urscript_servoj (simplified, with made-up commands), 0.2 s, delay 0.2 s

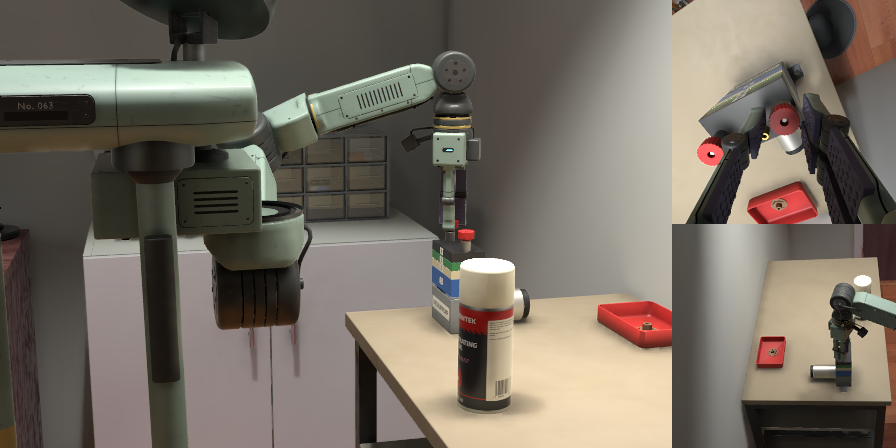R joints -90 113 69 95 65 107 -166, 595 283 179, 0 0 -100, 46 89 0, 32. Torso joints 596. Base. Camera 93 -1206 486, 20 96 -20, 98 -20 -1
servoj([-1.5793, 1.9639, 1.2058, 1.6647, 1.1263, 1.8652, -2.8939])
rq_move(186)
set_torso([0.596])
set_base([0.000, 0.000, 0.0000])

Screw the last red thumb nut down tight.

servoj([-1.5759, 1.9559, 1.2009, 1.6634, 1.1318, 1.8724, -2.8327])
rq_move(254)
